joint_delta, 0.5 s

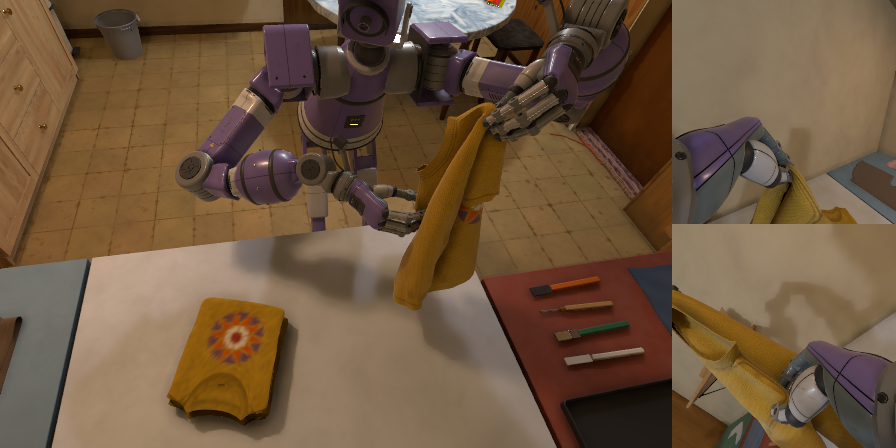R joints 76 48 -50 133 27 -36 128, 484 21 1108, 10 99 -10, 99 -10 0, 24, tips 16 27 124, 21 66 125, 4 65 125, -12 64 122. L joints 129 41 -47 92 92 -68 53, 539 58 1352, 9 -74 -67, -92 20 -34, 0, tips 16 -40 125, 22 -52 126, 6 -48 126, -12 -47 122. Torso joints 392. Base. Camera 948 -264 1695, -60 16 -79, 18 98 5

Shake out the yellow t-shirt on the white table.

R500500500500500500500486t500507500i500491500m500492500r500490500 Lt503465482i497521490m500511494r500500500 B500500500
